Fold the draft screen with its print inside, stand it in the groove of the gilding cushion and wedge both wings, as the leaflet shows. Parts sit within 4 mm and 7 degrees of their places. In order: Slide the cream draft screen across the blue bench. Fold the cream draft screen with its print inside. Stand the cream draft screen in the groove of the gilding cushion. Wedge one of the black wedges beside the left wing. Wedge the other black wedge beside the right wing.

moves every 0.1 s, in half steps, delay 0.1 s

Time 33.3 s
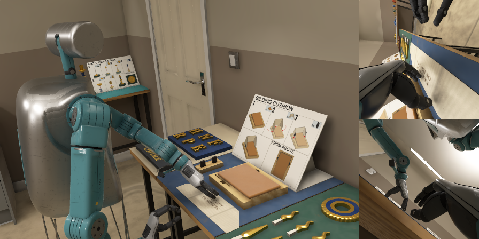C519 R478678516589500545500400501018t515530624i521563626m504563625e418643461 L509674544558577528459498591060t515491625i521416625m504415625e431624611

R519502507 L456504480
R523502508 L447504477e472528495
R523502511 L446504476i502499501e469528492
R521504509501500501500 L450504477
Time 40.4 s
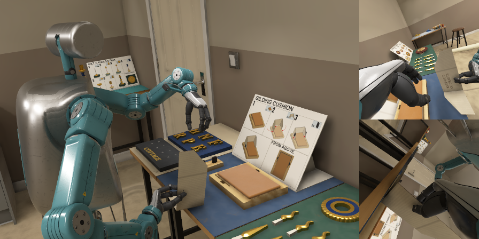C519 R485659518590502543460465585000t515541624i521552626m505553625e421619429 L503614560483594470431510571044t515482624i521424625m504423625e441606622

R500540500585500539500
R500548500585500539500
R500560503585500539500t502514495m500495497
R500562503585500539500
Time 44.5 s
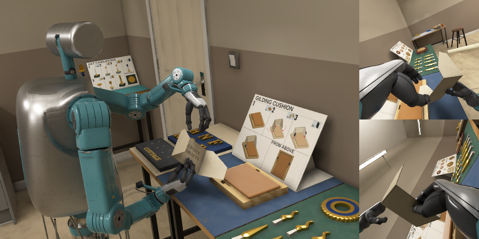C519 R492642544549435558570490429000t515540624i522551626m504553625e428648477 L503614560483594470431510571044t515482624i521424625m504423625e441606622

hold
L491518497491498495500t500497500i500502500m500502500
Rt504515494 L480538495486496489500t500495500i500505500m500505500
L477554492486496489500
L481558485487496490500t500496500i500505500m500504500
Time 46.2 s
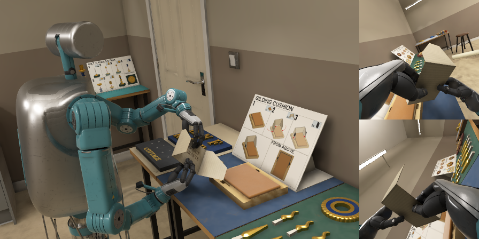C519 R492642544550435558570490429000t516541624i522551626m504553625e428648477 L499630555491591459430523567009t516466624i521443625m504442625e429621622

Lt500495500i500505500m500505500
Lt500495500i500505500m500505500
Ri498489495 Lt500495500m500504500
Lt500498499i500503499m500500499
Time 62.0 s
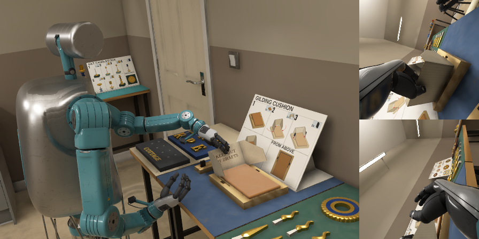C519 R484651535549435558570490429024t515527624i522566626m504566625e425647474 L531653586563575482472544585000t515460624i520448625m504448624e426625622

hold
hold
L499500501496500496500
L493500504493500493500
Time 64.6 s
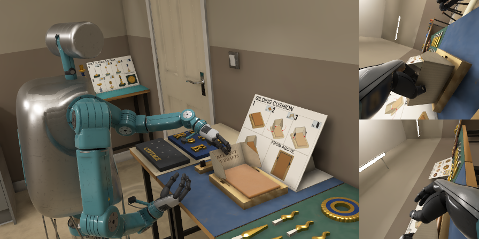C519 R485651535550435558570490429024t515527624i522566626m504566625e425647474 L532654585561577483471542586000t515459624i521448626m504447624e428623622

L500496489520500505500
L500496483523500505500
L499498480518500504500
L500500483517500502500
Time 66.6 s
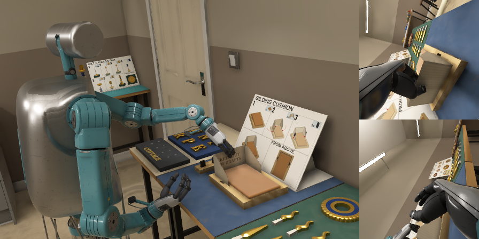C519 R485651535550435558570490429024t515527624i522566626m504566625e425647474 L535654579550586510467508594000t515460624i521448626m504448624e438614618

hold
hold
L500502500t500490497m501504499
hold
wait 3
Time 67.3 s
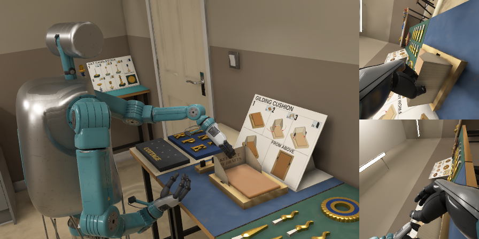C519 R484651535550435558570490429024t515527624i522566626m504566625e425647474 L535654578549586513467504594000t515460624i521449626m505449625e439612617

Rt500496501i499506501m500496498
Rt500484502i498519502m501484486
Rt500472501i496529500m502479469
Rt500469499i495529498m502482460
Rt500475496i496521496m501494466
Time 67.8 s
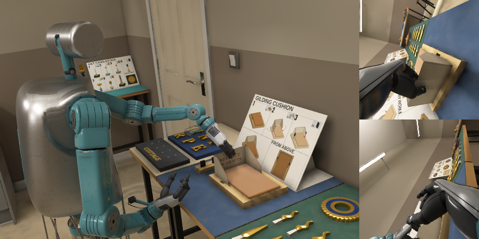C519 R484651535550435558570490429046t515507627i519590627m505547602e425647474 L535654578549586513467504594000t515460624i521449626m505449625e439612617

Rm501499481 Lt501489496m500504498
Rt500493498m500500492
Rm500500497
Rm500500498
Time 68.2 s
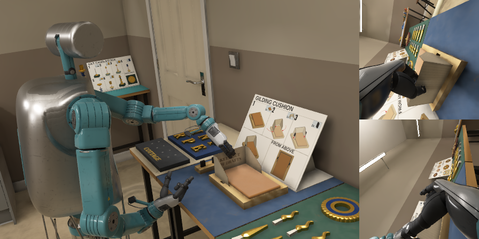C519 R484651535550435558570490429070t515488623i516602625m506544575e425647474 L535654578549586513467504594000t515460624i521448626m504449625e439612617

hold
hold
hold
hold
hold
hold
hold
hold
hold
hold
hold
hold
hold
Lt502489497
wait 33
Rt500508502i499497501 Lt502491497i500506498m500503498
Rt500513502i499491501 Lt501497499i500502499m500501499
Rt500516501i500488500 Lt500501500i500499500m500499500
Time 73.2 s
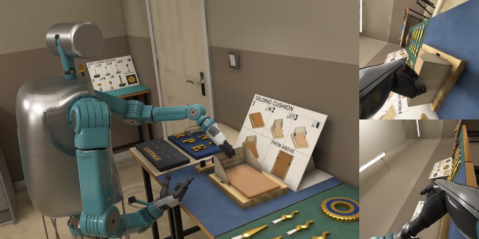C519 R484651535550435558570490429069t515489623i515602625m506544574e425647474 L535654578549586513467504594000t515460624i521448626m504449625e439612617

Rt500512500i500490500 Lt500501500m500499500
Rt500510500i500491500 Lt500502500i500498500m500498500
Rt500502500i500497500 Lt500502500i500498500m500497500
Rt500507500i500492500m500500499 Lt500505500i500494500m500495500
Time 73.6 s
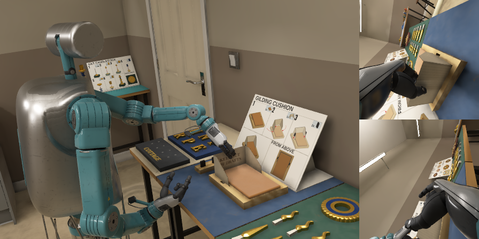C519 R485651535550435558570490429046t515506624i515589626m506544574e425647474 L535655578549586513467504594000t515462625i521447626m504447625e439612617

Rt500504500i500499500m500499500 Lt500510500i500488500m500489501
Ri500496500m500500501 Lt500514500i500486500m500485501
Rt500504500i500496500m500500499 Lt500517500i500484500m500484501
Rt500500499i500500499m500501500 Lt500515500i500485500m500486500
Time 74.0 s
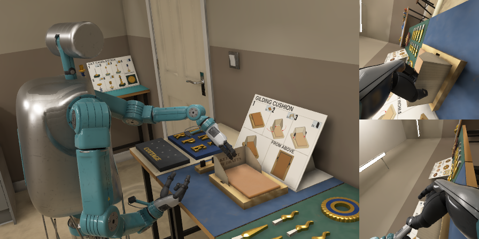C519 R484651535550435558570490429038t515511625i515584626m506543574e425647474 L535655578549586513467504594020t515471625i521436626m504436625e439612617

Rt500502500i500498500 Lm500490500
Rt500499500i500501500m500500501
hold
hold
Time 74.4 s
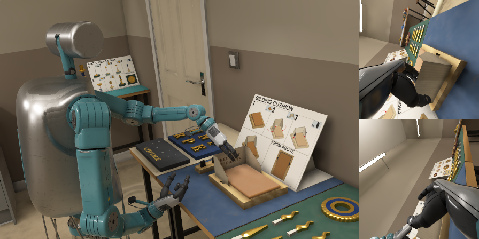C519 R485651535550435558570490429035t515512624i515582625m506544574e425647474 L535655578549586513467504594049t515485625i521421626m504422626e439612617

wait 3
R501500501500498500500
R499492513494482500500
R499484527486462500500 L497498500
R498480540479444502500 L489476495
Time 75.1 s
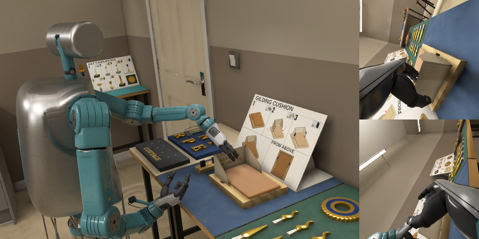C519 R484650538544437564576488436036t515512624i515582625m506544574e426647472 L535655578549586513467504594050t515486625i521421626m504421626e439612617

R499476548476432502500 L476452491
R497474552468430502500 L462434500
R497476555458434498500 L448432514
R497478555452438496500 L437448540
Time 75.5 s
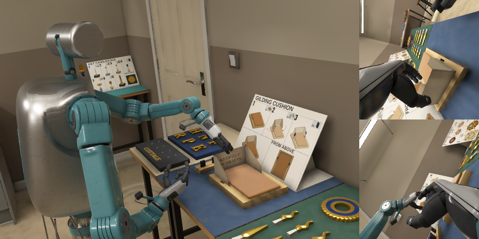C519 R482646549508454588596481481036t515512624i515582625m506544575e437641457 L529644578549586513467504594050t515486625i521421626m504421626e437612623

R497482555447440492500 L431472567
R499486557442448489500 L432488584499494501500
R502490557434458485500 L436498588499486501500
R504494556432464479500 L439504591500480503500
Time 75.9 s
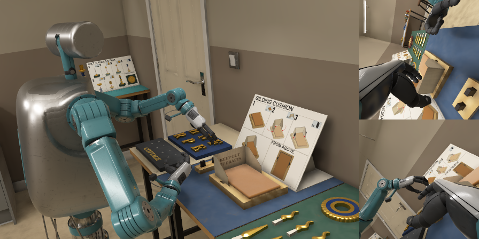C519 R480644561469491595593477528036t515512624i515582625m506544575e455631447 L515638592549586514464505593050t515486625i521421626m504421626e426614638

R507500556430466478500 L442508591500476503500
R512504558430476475500 L445510594500474500500
R517506555428484471500 L446512592500472500500
R521510556427490467500 L445510591500472500500
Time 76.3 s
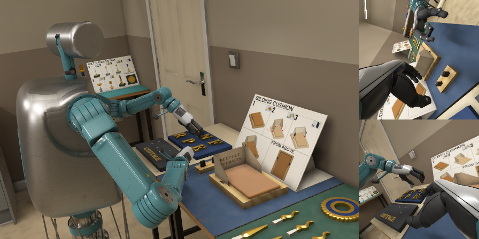C519 R481646573453543577581485557036t515512624i515582625m506544575e470624450 L502640611545586523448505585050t515486625i521421626m504421626e410616650

R527514556427492464500 L446510592500474500500
R533516556428498462500e566494625 L447512593501474501500
R534518554430504461500e561484640 L446512592501474501500
R536518556432508458500e547474651 L446512592500474500500
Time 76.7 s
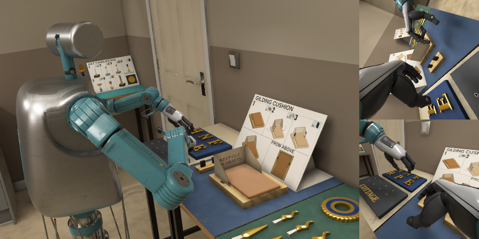C519 R487651583468585542576496565036t515512624i515582625m506544575e481626471 L490642631540586531432504574050t515486625i521421626m504421626e393615658

R538520556432508458500 L446510592500474500500
R540520557434514459500 L449510589500474500500
R541520555435520458500 L450510585500476500500
R538516553441520461500 L457508575500480500500
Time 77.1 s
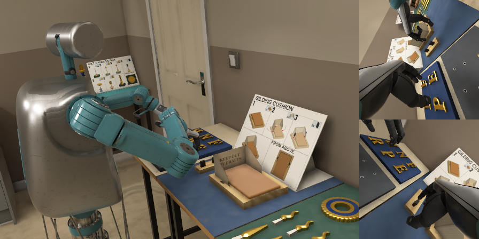C519 R497656594498600497581503559036t515512624i515582625m506544575e488619504 L479644651533586538420505559050t515486625i521421626m504421626e377610663

R534514546448518465500e466436635 L466506559500484500500
R528514535461514471500e466436608 L480504533501490501500
R523510525472512477500e463452580
R513506512484506488500e473476546
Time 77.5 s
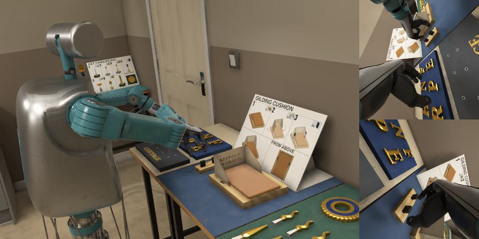C519 R504658601519591463588501547036t515512624i515582625m506544575e481606533 L472645661529586541414504551050t515486625i521421626m504421626e368605665

R504502504
hold
hold
hold
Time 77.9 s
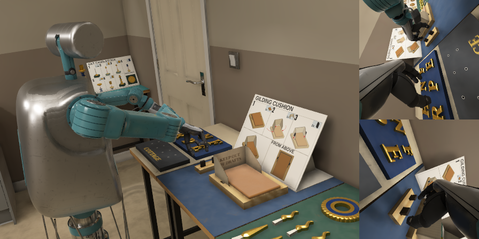C519 R506658602521588458589500546036t515512624i515582625m506544575e477603539 L472645661529586542414504551050t515486625i521421626m504421626e368605665

hold
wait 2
R503514494t500502500i500498500
R505526489t500508500i500492500
R508534483t500512500i500488500
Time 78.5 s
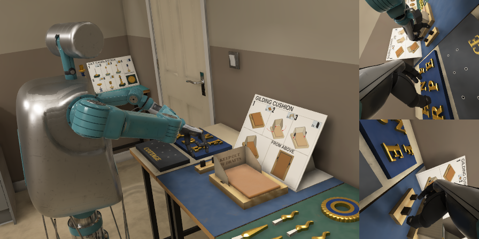C519 R506660601521588458589500546035t515513624i515581626m506544575e477604538 L472645661529586542414504551050t515486625i521421626m504421626e368605665

R508538483t500511500i500488500
R508534486t500510500i500487500
R505526489t500510500i500488500
R503514494501500499500t500510500i500494500
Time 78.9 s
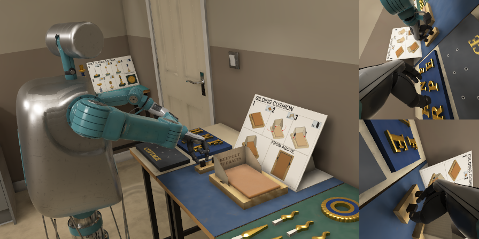C519 R508667598521588458589500546014t515526625i515566626m506544574e478608536 L472645661529586542414504551050t515486625i521421626m504421626e368605665

Rt500501499i500497499
Rt501506498i502490497m500500498
Rt501513495i503483494m500500497
Rt502518494i503481493
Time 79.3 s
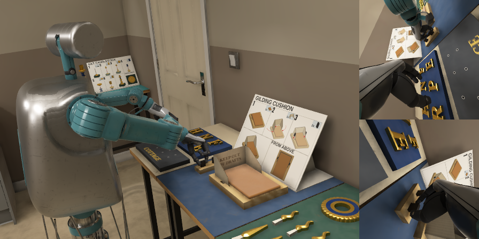C519 R508669598522588459589500546009t515528624i516561625m506544574e478609535 L472645661529586542414504551050t515486625i521421626m504421626e368605665

Rm500500497
Rt502519494i503482493m500500497
Rm500500497
Rm500500497
hold
Rm500500497
